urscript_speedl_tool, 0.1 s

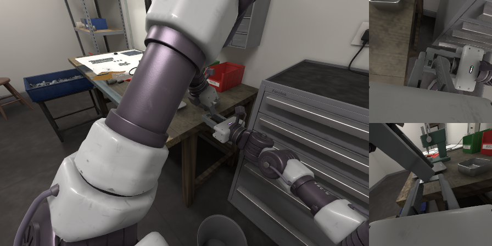R 88 348 540, -60 0 80, 80 0 60, 36. L 100 327 535, 40 86 31, 61 0 -80, 25. Camera 440, 0 58 81, 100 0 0

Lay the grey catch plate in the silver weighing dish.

speedl(in_tool([0.000, 0.000, 0.000, 0.00, 0.00, 0.00]), a=5) # right
rq_move(252) # right
speedl(in_tool([-0.010, 0.002, 0.022, -0.02, 0.06, 0.00]), a=5) # left
rq_move(194) # left
